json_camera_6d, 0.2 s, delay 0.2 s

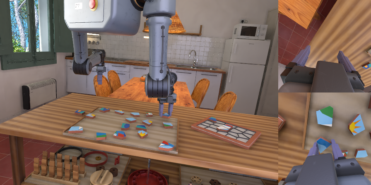R 149 122 1118, -7 97 23, -96 0 -27, 44. L -304 -84 1506, -7 97 23, 26 24 -93, 94. Base. Camera 423, 7 -97 -23
{"right": {"position": [0.149, 0.122, 1.118], "rotation": [0.264, 0.245, -0.933, -0.962, -0.005, -0.273], "gripper": 0.044}, "left": {"position": [-0.304, -0.084, 1.506], "rotation": [0.963, 0.005, 0.271, 0.262, 0.240, -0.935], "gripper": 0.094}, "base": [0.000, 0.000, 0.000]}

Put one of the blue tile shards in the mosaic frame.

{"right": {"position": [0.181, 0.110, 1.104], "rotation": [0.519, 0.236, -0.822, -0.852, 0.064, -0.520], "gripper": 0.040}, "left": {"position": [-0.304, -0.084, 1.505], "rotation": [0.963, 0.005, 0.271, 0.262, 0.240, -0.935], "gripper": 0.094}, "base": [0.000, 0.000, 0.000]}
